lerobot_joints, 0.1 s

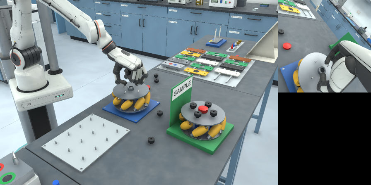R joints -30 10 109 20 33 -52, 541 362 108, 2 1 -100, 61 79 2, 21, tips 23 36 155, 24 94 157, 9 63 91, -15 60 81, -32 59 73. Torso joints 464. Camera 1399 -117 616, -75 45 -48, 53 85 -2
{"j1.pos": -30.2, "j2.pos": 9.5, "j3.pos": 109.1, "j4.pos": 20.1, "j5.pos": 32.9, "j6.pos": -52.3, "grip.pos": 15, "thumb_x.pos": 23.4, "thumb_y.pos": 36.5, "thumb_z.pos": 155.2, "index_x.pos": 24.2, "index_y.pos": 93.6, "index_z.pos": 156.7, "middle_x.pos": 9.1, "middle_y.pos": 63.4, "middle_z.pos": 90.5, "ring_x.pos": -14.5, "ring_y.pos": 60.3, "ring_z.pos": 80.9, "little_x.pos": -31.5, "little_y.pos": 58.9, "little_z.pos": 73.3, "t1.pos": 463.7}

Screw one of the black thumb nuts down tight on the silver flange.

{"j1.pos": -30.3, "j2.pos": 8.0, "j3.pos": 106.7, "j4.pos": 15.7, "j5.pos": 37.1, "j6.pos": -49.6, "grip.pos": 16, "thumb_x.pos": 23.5, "thumb_y.pos": 36.6, "thumb_z.pos": 155.2, "index_x.pos": 23.8, "index_y.pos": 96.0, "index_z.pos": 156.7, "middle_x.pos": 9.1, "middle_y.pos": 62.9, "middle_z.pos": 99.4, "ring_x.pos": -14.1, "ring_y.pos": 57.0, "ring_z.pos": 86.5, "little_x.pos": -30.5, "little_y.pos": 57.0, "little_z.pos": 78.7, "t1.pos": 463.6}
